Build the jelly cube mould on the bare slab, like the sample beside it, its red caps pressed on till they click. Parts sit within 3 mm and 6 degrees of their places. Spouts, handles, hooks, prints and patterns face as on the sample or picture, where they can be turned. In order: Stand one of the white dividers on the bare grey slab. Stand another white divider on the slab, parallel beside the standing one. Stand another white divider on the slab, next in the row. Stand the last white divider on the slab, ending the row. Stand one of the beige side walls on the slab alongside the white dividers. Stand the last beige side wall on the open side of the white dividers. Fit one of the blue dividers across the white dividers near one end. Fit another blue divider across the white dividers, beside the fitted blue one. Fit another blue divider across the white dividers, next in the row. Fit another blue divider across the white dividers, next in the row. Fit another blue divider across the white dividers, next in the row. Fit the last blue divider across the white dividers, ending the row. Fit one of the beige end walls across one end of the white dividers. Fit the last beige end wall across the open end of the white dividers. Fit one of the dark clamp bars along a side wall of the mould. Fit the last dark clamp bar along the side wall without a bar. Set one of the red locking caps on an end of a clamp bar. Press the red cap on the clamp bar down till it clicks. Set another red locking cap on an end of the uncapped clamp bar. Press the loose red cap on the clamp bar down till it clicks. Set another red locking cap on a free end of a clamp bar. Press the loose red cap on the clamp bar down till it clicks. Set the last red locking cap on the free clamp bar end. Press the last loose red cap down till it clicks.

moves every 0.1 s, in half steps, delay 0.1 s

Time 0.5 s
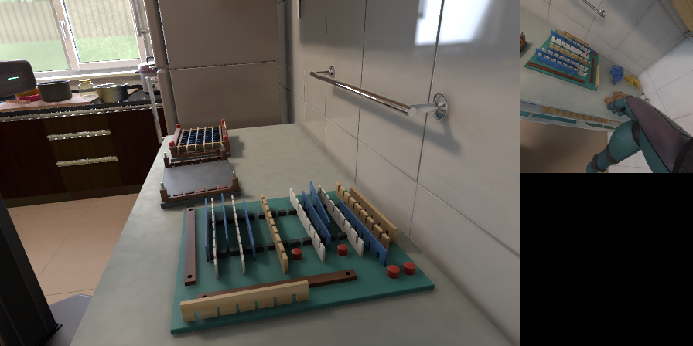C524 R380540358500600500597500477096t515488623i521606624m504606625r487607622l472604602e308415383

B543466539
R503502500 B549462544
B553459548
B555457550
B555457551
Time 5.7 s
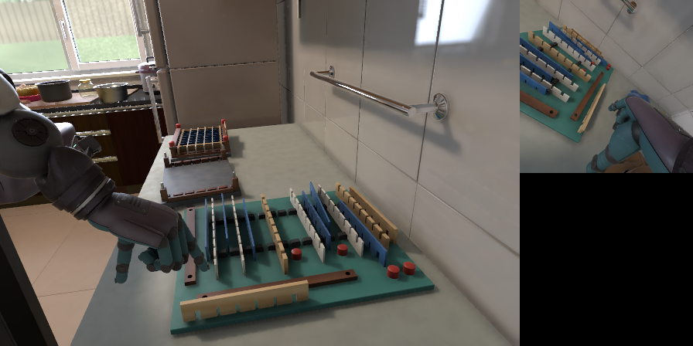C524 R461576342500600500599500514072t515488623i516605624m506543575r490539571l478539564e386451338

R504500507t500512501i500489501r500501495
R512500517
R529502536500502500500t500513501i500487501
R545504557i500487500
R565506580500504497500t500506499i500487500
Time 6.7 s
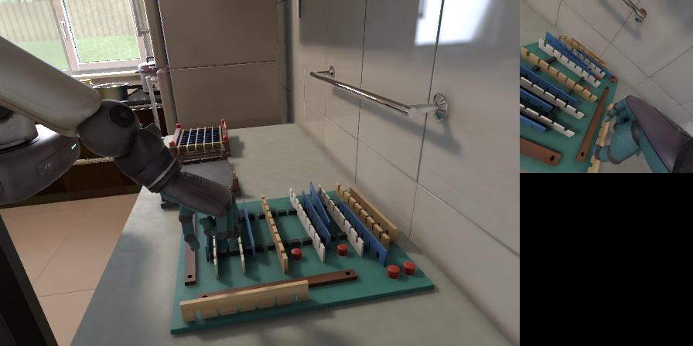C524 R479578363501600500599499511030t515514625i516574626m506544574r490540566l479539559e391468324

R595506617t500503499i500492499r500500499
R595506617500506494500i499498500e624562528
R592506617500506494500t500508499i500493499e622558540
R591506616500506494500t500500501i500502500e618554550
R587506612501506496500t500502500i500502500e613546562
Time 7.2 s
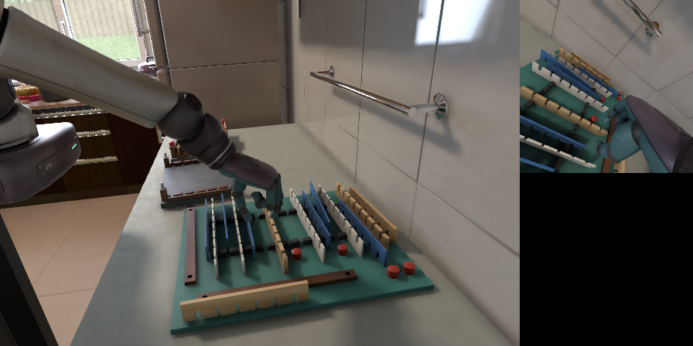C524 R498579385504600500600496507018t515523624i515568625m506544574r490540566l479539559e413481325

R584506606501506496500t500499500e603540566
R575508595e590540565
R568510585501504496500
R556514571
R546518561500504497500
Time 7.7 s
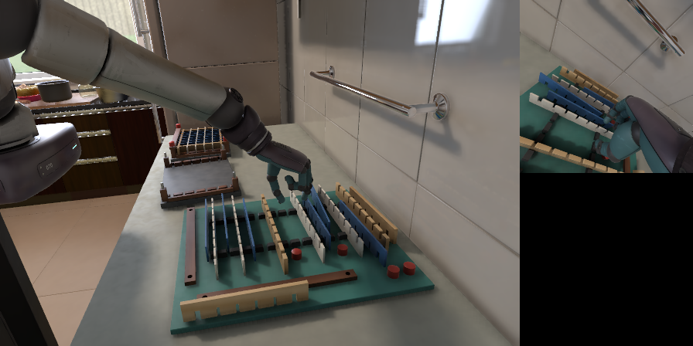C524 R514581404506600501600494504020t515522624i515571625m506544574r490540566l479539559e432489337

R533524546
R523526534
R513522518
hold
hold
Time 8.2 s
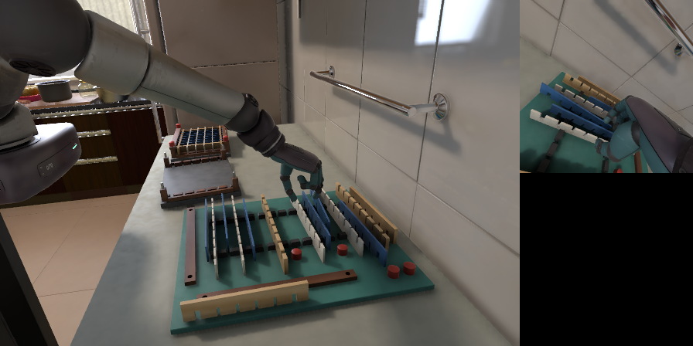C524 R520585411507600500600493502020t515522624i515571625m506544574r490540566l479539559e441495345

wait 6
R497500500
hold
hold
hold
hold
R497498500
R497496500
hold
hold
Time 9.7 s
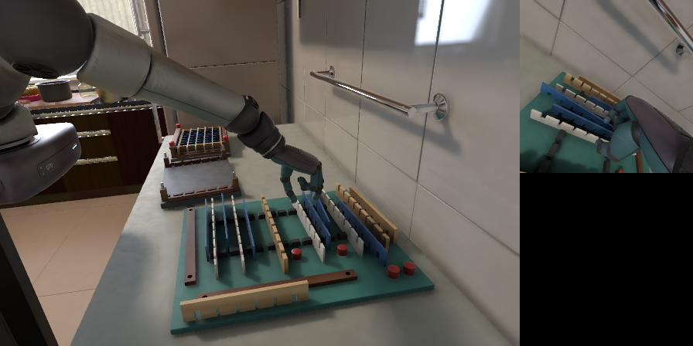C524 R520586412507600500600493502020t515522624i515571625m506544574r490540566l479539559e441495345

hold
R496514499501500499500t500502500i500498500e503518497
R496532499t500505500i500496500e504532493
R496546499
R499552499t500504500i500496500
R499550499t500504500i500496500
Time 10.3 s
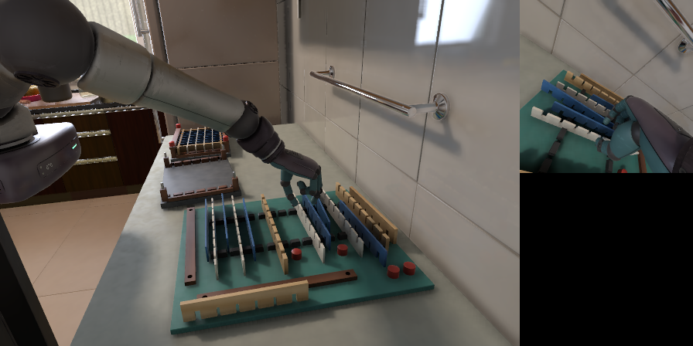C524 R519589411507600501600493502015t515526624i516568625m506544574r490540566l479539559e441498344

R497544500t500504500i500496500
R497530500t500504500i500495500
Rt500504500i500495500
Rt500504500i500495500
Rt499504500i500495500
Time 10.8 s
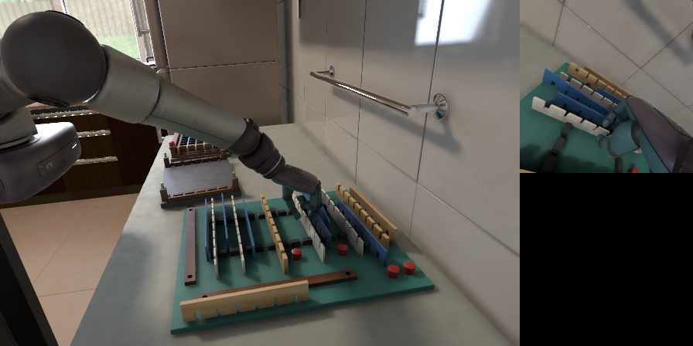C524 R519597411507600501600493502006t516532624i516562626m506544574r490540566l479539559e443504345

Rt499504500i500495500
Rt500504500i501495500
Rt500504500i501495500
Rt500504500i501495500
Rt500501500i500498500
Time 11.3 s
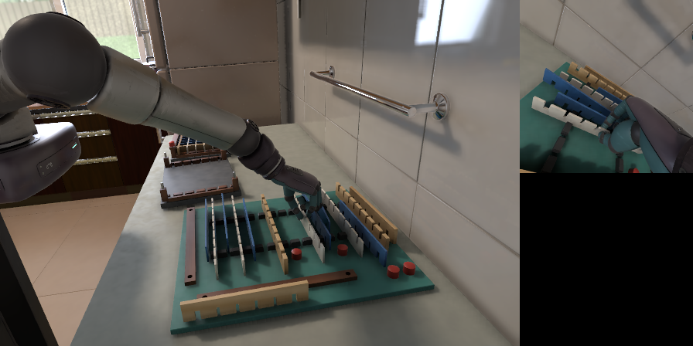C524 R519597411507600501600493502000t515538624i516555626m506544574r490540566l479539559e443504345

Rt501505498i501494498m500500499
Rt501508497i501491496m500500497r500500497l500500497
Ri501492497
Rt501509497i501492497m500500497l501499500
Rl501499500
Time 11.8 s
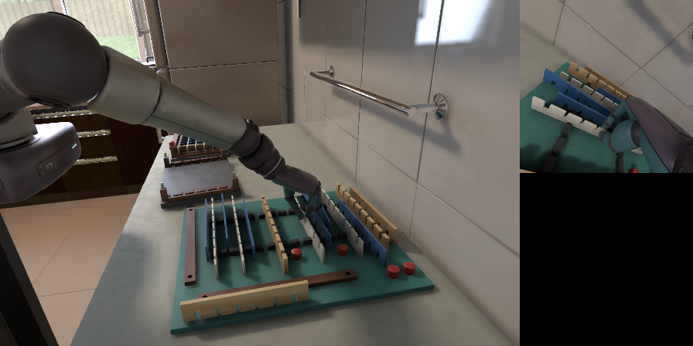C524 R519597411507600501600493502000t515538624i516553625m506544572r490540563l479539557e443504345

Ri502491497
Rl501499500
hold
Ri501491497
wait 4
R497478500
R497454500e491474494
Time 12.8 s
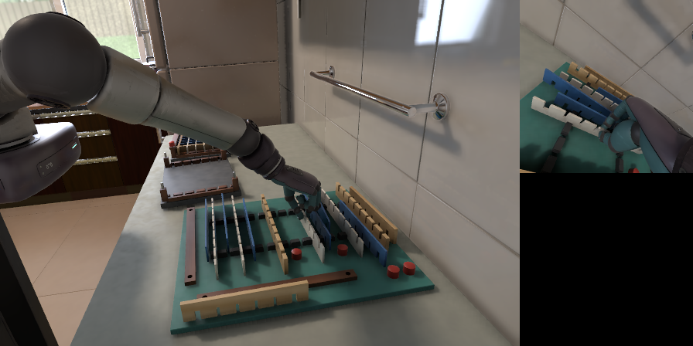C524 R519597411507600501600493502000t515539624i517553626m506544570r490540563l480538557e443504345

R496418504e486444497
R489394511499498499500e480430497
R468392536e485426507
R443408565e493436518
R421442593500498500500e508458530
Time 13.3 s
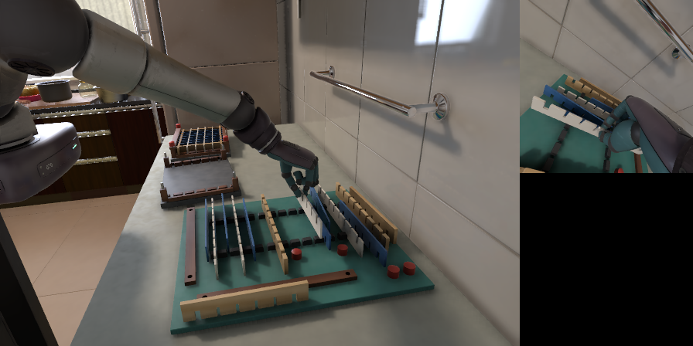C524 R517582414508600501600492503000t515539624i517553626m506544570r490540563l480538557e440494344

R410470608500496500500e522478543
R403488615e532492556
R400496618500496500500e538500564
R399498619500496500500e541504573
R399498619e542504580
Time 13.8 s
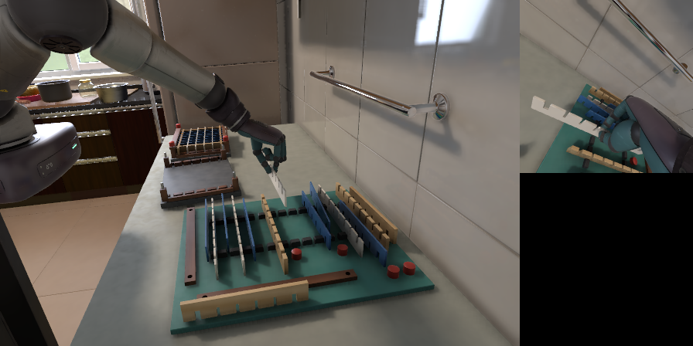C524 R500576435508600501600492505000t515539624i517553626m506544570r490540563l480538557e444489352

R399498619500496500500e544510593
R399498619e543510600
R399500619500496500500e540512608
R399500619e537516614
R400500618500496500500e532518623
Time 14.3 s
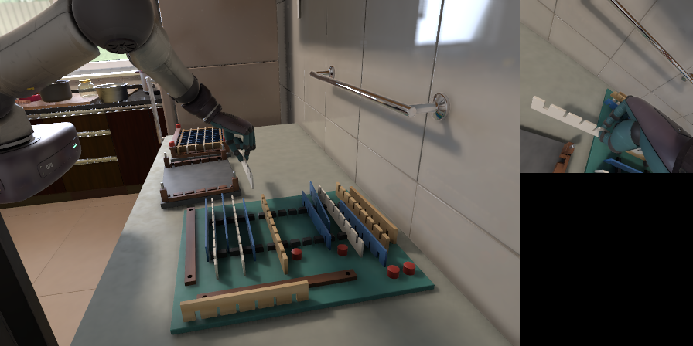C524 R482576458508600501599492507000t515539624i517553626m506544570r490540563l480538557e452491369

R400498615500496500500e525518627
R404498610e518518626
R410500602500496500500e509520623
R419502592e503520612
R429510582e500522600
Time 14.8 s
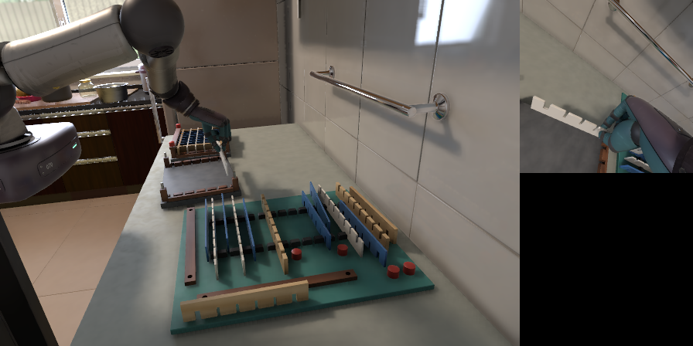C524 R464577479508600501599492509000t515539624i517553626m506544570r490540563l480538557e457494393

R444524563
R460536544
R476542524
R486540512
R494528503
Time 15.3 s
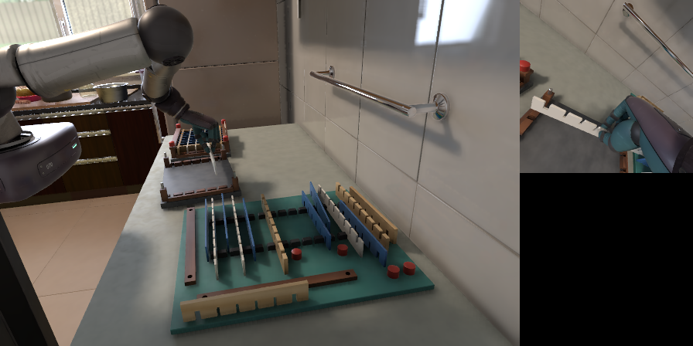C524 R455582490508600501599492510000t515539624i517553626m506544570r490540563l480538557e457499409

hold
hold
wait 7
R499498496
hold
hold
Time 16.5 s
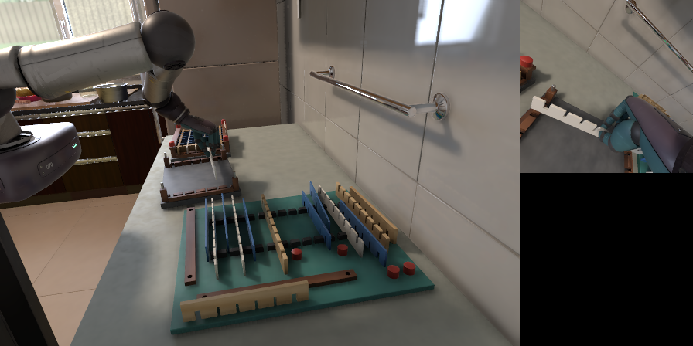C524 R455585490508600501599492510000t515539624i517553626m506544570r490540563l480538557e457501411

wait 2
R499500499
R499506499
R497510497499498499500
R497514497
R497514497497500497500
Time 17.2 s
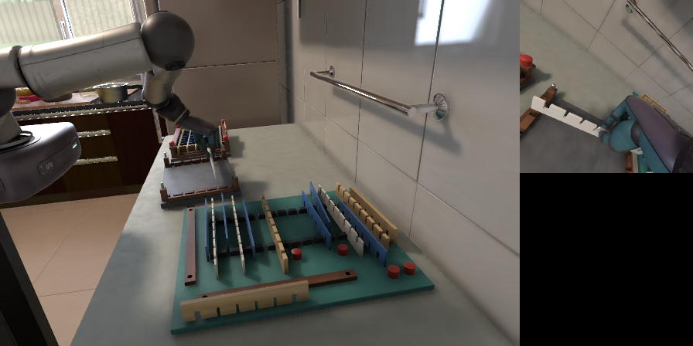C524 R455586490508600501599492510000t515539624i517553626m506544570r490540563l480538557e457501411

R497514497499500496500
R497514497
R497514497497500497500
R497514497e500516508
R499514499
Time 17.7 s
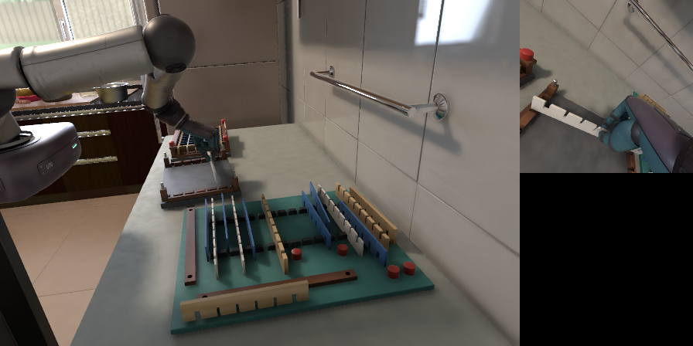C524 R454589490510599499599490511000t515539624i517553626m506544570r490540563l480538557e457502412

R499514499
R499514499
R497510500
R497506503
R497504503
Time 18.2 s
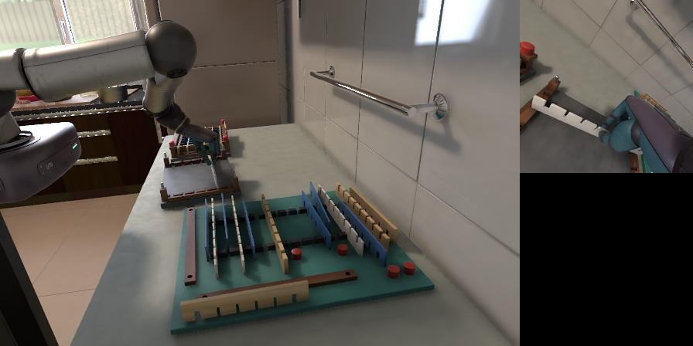C524 R454592490510599498599490511000t515539624i517553626m506544570r490540563l480538557e457505414

R499506501
R499508499503500500500
R499508496506500500500
R499510496
R500512494506500500500
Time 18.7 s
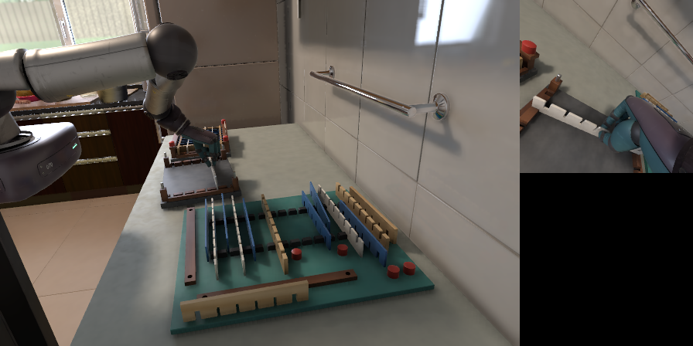C524 R454593491510599499599490510000t515539624i517553626m506544570r490540563l480538557e457506414

R500510494504500501500
R499506496
hold
hold
hold
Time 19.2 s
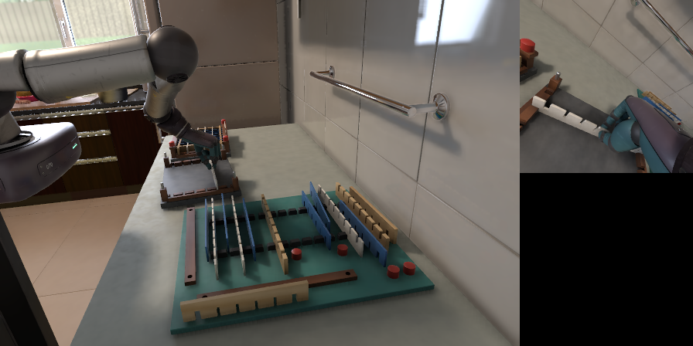C524 R454595490510600502599490510000t515539624i517553626m506544570r490540563l480538557e457507413

Rl500499501
R499500499t501504499i501496499
Rt500499500i500501500l500501500
Rt500497500i500502500l500501499
R499498499t500495500i499504500
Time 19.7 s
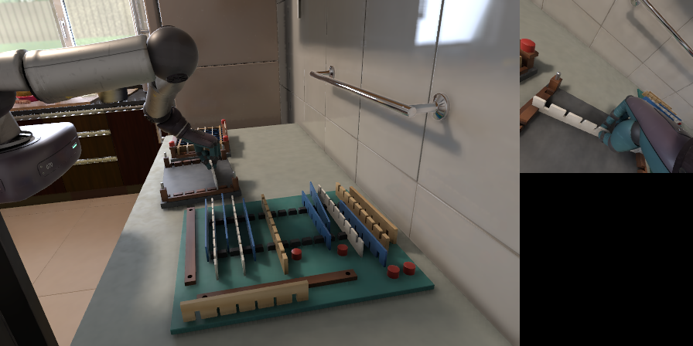C524 R454595490510600502599490510000t515538624i517554626m506544570r490540563l479538558e457507413

R497480497t500491500i498510499m500500501r500500501l500500501
R499458496t500494500m500500503r500500502
R501424490t500497500i499506499m500500502l500501501e500456475
R505404474i500502500m500500502r500500502l500501501e499444455
R517412442m500500502e500442425
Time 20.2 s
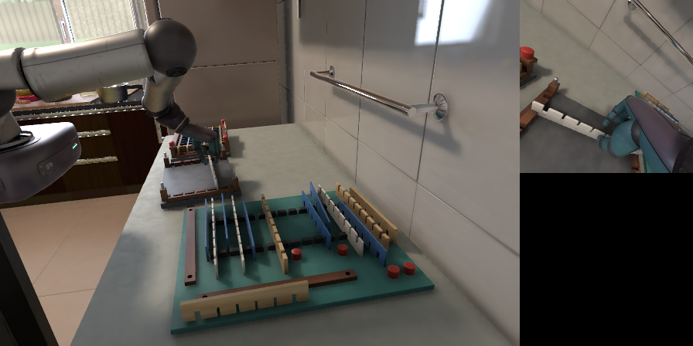C524 R454589490510600502599490510008t515530624i515563625m506544573r490540565l479538558e457504412

R527436406500502500500e500450397
R536468379e498458373
R540488364499504501500e492466362
R543498358499504501500e482470357
R543504355499504501500e472470356
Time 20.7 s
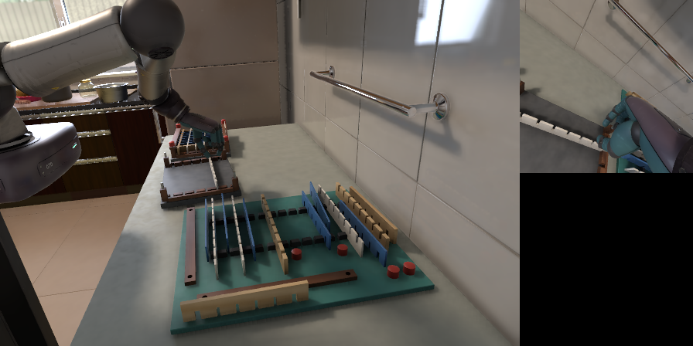C524 R460579471510600502599490509009t515530624i516564625m506544574r490540566l479539559e457494393

R543504355500504500500e462472355
R543504355500504500500e452474356
R542506356499504501500e443474358
R542504356e431474364
R543506358499504501500e424474374
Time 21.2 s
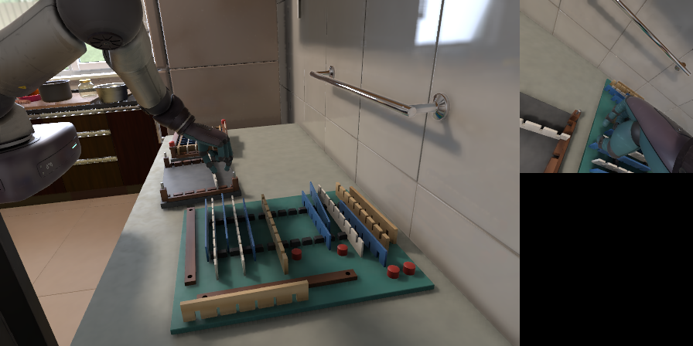C524 R469580444509600501599491506009t515530624i516564625m506544574r490540566l479539559e450489365

R542504359e417472381
R539508368500504500500e418476395
R536510376e421480409
R532516389500504500500e432490426
R530520403e444498440
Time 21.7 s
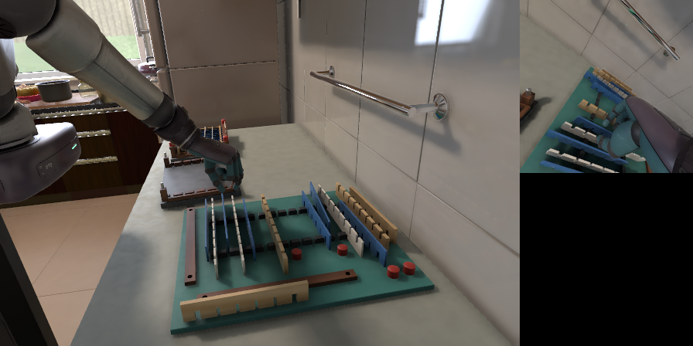C524 R477582419509600501600491504009t515530624i516564625m506544574r490540566l479539559e435484343

R523530422e461512454
R517536442e475522465
R509538462e490530476
R504536479e500532486
R501526490e504524493
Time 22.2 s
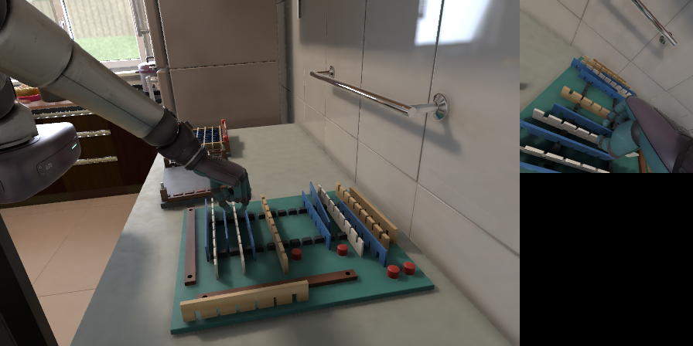C524 R481588406508600501600492503009t515530624i516564625m506544574r490540566l479539559e427486334

Re503516494
hold
hold
hold
hold
hold
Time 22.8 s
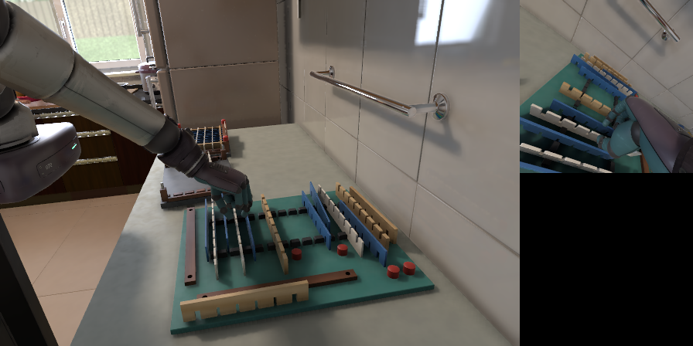C524 R481591405509600501600491503009t515530624i516564625m506544574r490540566l479539559e428489332

hold
hold
R497500503
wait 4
R497504500500502503500t500504500i500496500
R497508500
R499508501t500504500i500496500
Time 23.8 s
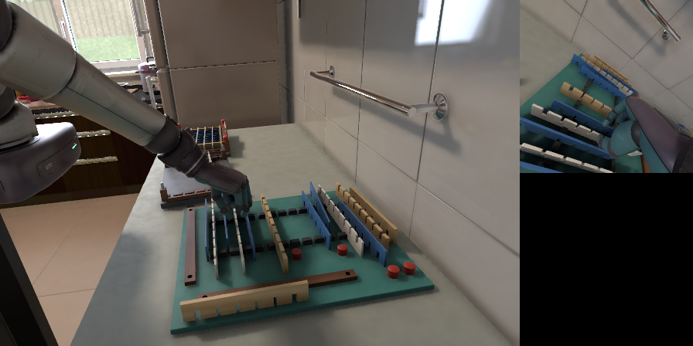C524 R481591405508600501600492503006t515532624i516562625m506544574r490540566l479539559e428490333

R497506503t500503499i500498499m500500499
Rt501507498i501493498m500500497r500501498l500501498
R497500500t500501500i500499500m500499500r500500501l500501500
Rt500503499i500496499m500500499r500500499l500500499
Rt500503499i501497499m500500497r500500497l501500498
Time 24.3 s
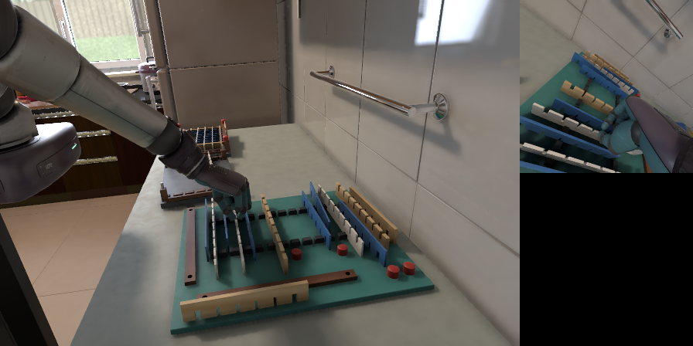C524 R481592405507600501600493502000t516538623i516556624m506543573r490540565l478540558e429490333

Rt499497501i499503501m500500501r500500501l501500501
Rt500499501i500501501m500500501r500500501
Rt500503499i500498499m500500499r500500499l500500499
Rt500498501i500502501m500500501r500500501l500500501
Rm500500502
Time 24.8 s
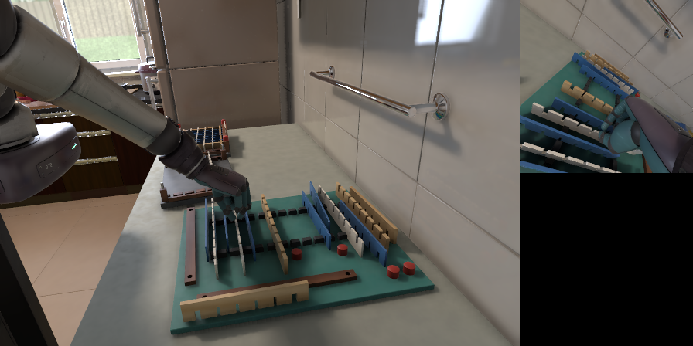C524 R481592405507600501600493502000t515539623i517554624m506544572r490540564l479539558e429490333

Rm500500502
Rm500500501
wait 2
R500500500
R500504500
R500508500
R499512499
R499514499
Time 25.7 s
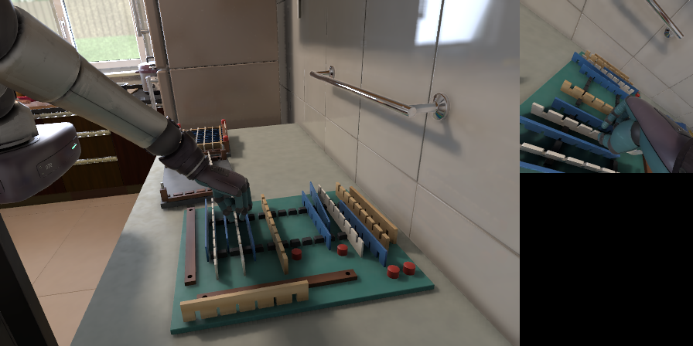C524 R481593405507600501600493502001t515535625i516559626m506543574r490540566l479539560e429491333

R497514500501500499500
R499516501
R497516500
R499512499
hold
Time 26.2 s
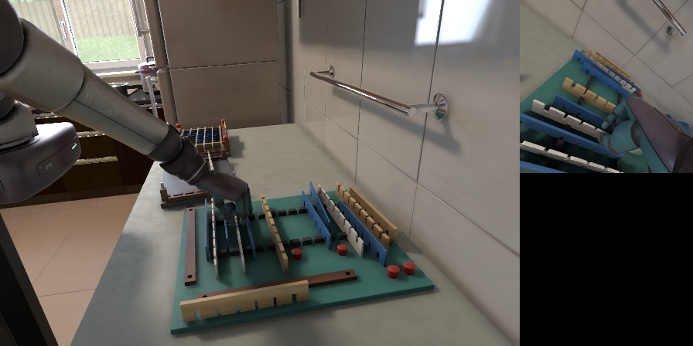C524 R481596405508600501600492502001t515535625i516559626m506543574r490540566l479539560e430494333

hold
hold
Rt500504500i500496500
Rt500506500i500494500
Rt500506500i501494500
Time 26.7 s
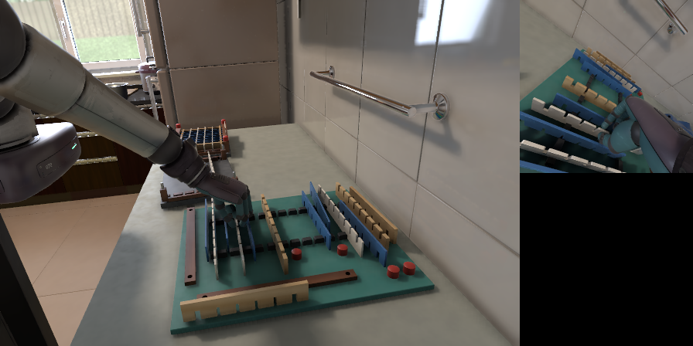C524 R481597405508600501600492502000t515537625i516557626m506543574r490540566l479539560e430495333

Rt500503499
Rt500505498i501494498m500500499r500500499l500500499
Rt501508497i501491496m500500497r500500497l500500497
hold
Rt501510497i501491497m500500497r500500497l501500497
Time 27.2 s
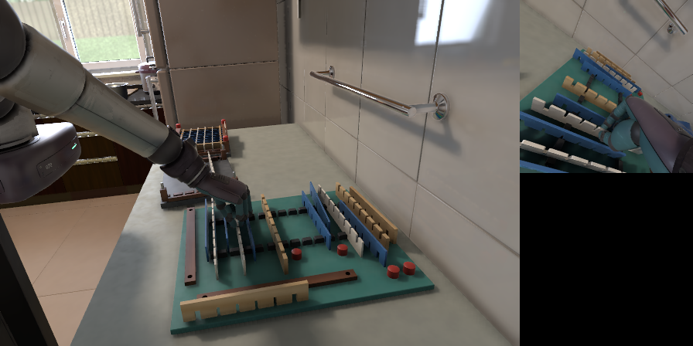C524 R481597405508600501600492502000t515539624i516554626m506543572r490540564l479539558e430495333

Rm500500497r500500497l501501498
Rm500500497r500500497l501501498
Rm500500497r500500497l500500498
hold
Ri502490497m500500497r500501497l500500498
hold
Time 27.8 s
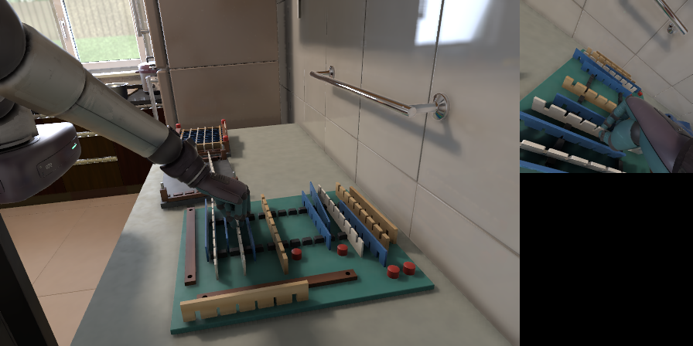C524 R481597405508600501600492502000t515540624i516554626m506544567r491540559l479540554e430495333

hold
Rm500501498r499501499l501500502
Rl501500502
hold
Rl501500502
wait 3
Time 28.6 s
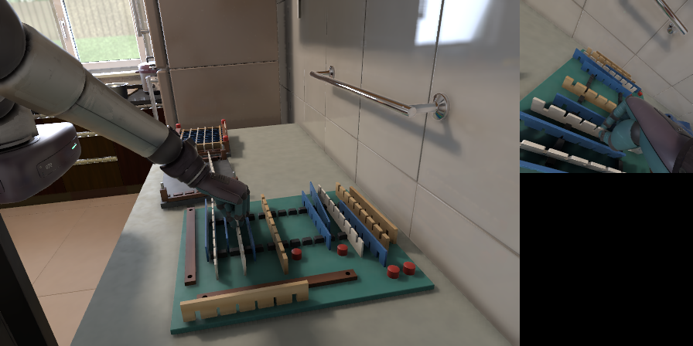C524 R481597405508600501600492502000t515540625i517554626m506545564r490542558l479540555e430495333

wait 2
R499478501e494484500
R499454501e487462504
R496418504e475426509
R492394514e469400517
R478392546500498500500e485406536
R466410578e511428552
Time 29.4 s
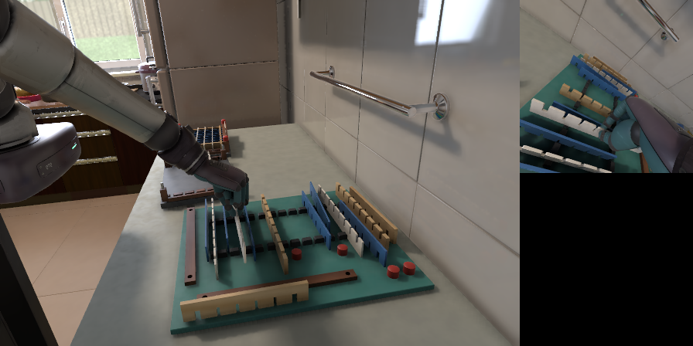C524 R481587406508600501600492502000t515540625i517554626m506545564r490542558l479540555e427486333

R451442611500496500500e546464570
R444470630500496500500e574494588
R439486638500496500500e588514602
R439494641499496499500e594524616
R437498642500496500500e590528629
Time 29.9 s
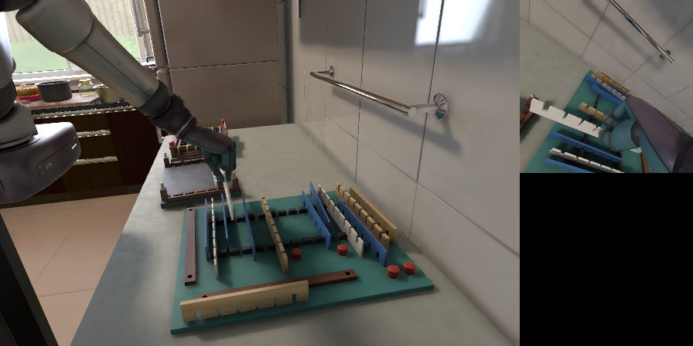C524 R473576425508600502600492504000t515540625i517554626m506545564r490542558l479540555e435478346

R437498642500496500500e581530640
R437498642500496500500e572532647
R437498642500496500500e560532650
R439498641500496500500e549532653
R439498638500496500500e536532655
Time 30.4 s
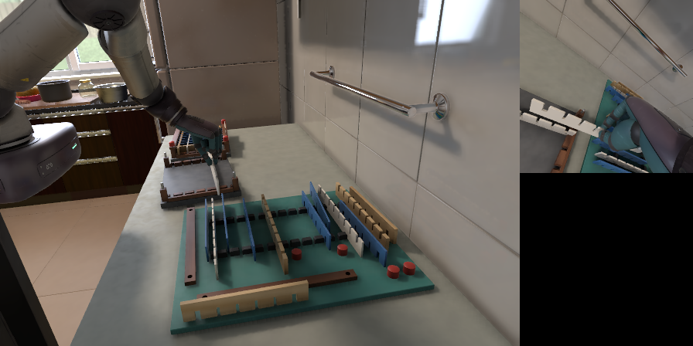C524 R462576452508600501599492507000t515540625i517554626m506545564r490542558l479540555e450484372

R441500632500496500500e525530647
R444500624500496500500e512528640
R448504611e505528624
R455508598e499528610
R464522574e497532589
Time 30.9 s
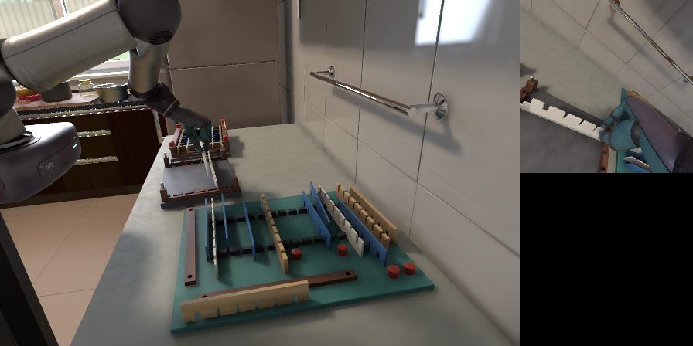C524 R452576477508600501599492509000t515540625i517554626m506545564r490542558l479540555e455489400

R475536554501498499500e500536566
R485542530
R492542514
R496528504
R497516500
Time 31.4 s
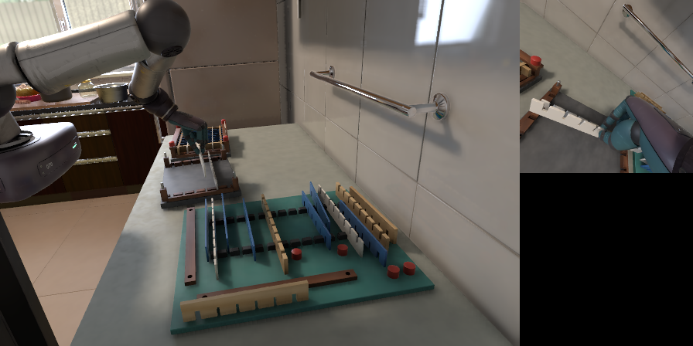C524 R447582488508600501599492510000t515540625i517554626m506545564r490542558l479540555e455495413

hold
hold
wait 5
R499498496
hold
hold
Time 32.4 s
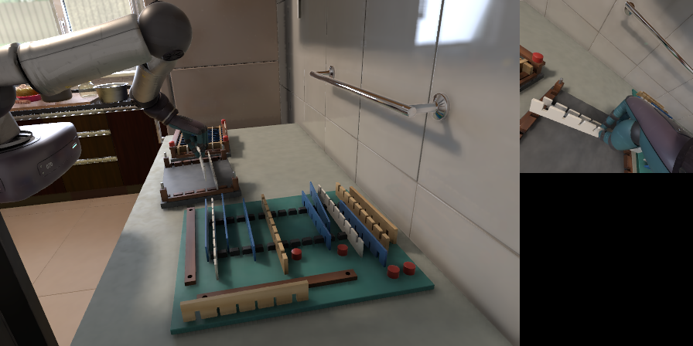C524 R447584488508600501599492510000t515540625i517554626m506545564r490542558l479540555e455497414

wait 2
R499500499
R497504497499500499500
R497510497500502497500
R497512497499502496500
R497514497499502496500
